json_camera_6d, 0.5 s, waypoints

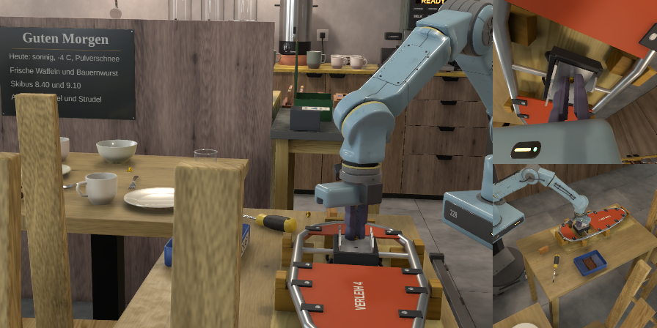R 189 116 1227, -2 98 21, 90 -7 43, 9. Base. Camera 445, 2 -98 -21
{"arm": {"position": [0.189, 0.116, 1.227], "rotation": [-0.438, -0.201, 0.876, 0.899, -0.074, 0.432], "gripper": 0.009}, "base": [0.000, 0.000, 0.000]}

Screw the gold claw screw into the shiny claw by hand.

{"arm": {"position": [0.189, 0.116, 1.222], "rotation": [0.615, -0.150, 0.774, 0.788, 0.148, -0.597], "gripper": 0.000}, "base": [0.000, 0.001, 0.000]}
